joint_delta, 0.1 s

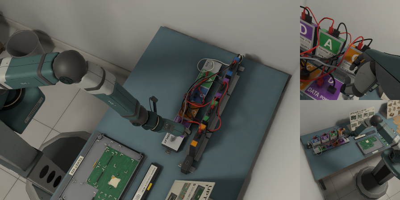R joints 71 61 96 -25 25, 293 -602 98, 31 -14 -94, -2 -99 14, 12, tips 18 28 107, 18 66 108, 7 44 74. Torso joints 770. Base. Camera -184 -812 1431, 37 26 -89, 45 -89 -7

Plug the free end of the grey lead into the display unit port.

R500500500500500497t500501500i500495500m500500499 B500500500
